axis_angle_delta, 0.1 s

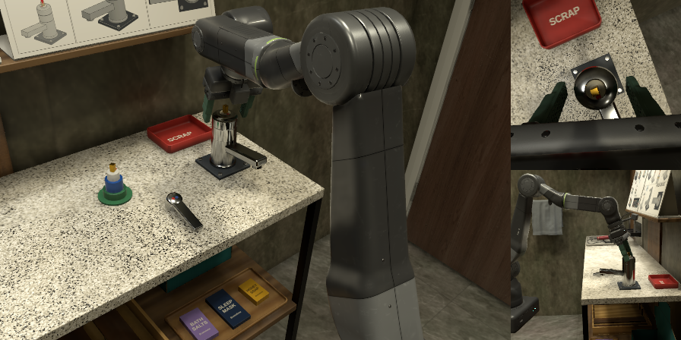R 674 -25 952, 36 -1 -93, -4 -100 0, 74. Base. Camera -210 382 1471, 72 -40 -56, -44 -90 8

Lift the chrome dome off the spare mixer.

position: -0.1 0.0 -0.9
base: 0.0 0.0 0.0
